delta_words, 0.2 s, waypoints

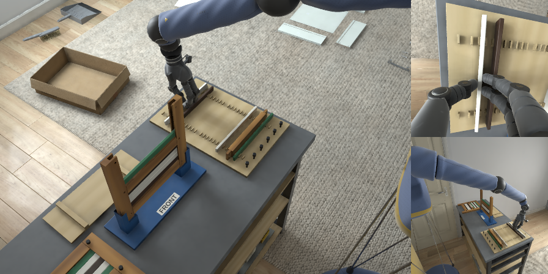R -104 1151 1162, 17 98 -13, 78 -21 -59, 6, tips 0 -15 176, 15 14 179, -15 14 179. Base. Camera 1189, -2 76 65, 100 2 0

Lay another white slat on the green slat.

R down 1 tipaway 0 close 6t500512494i500487495m500490495 B500500500
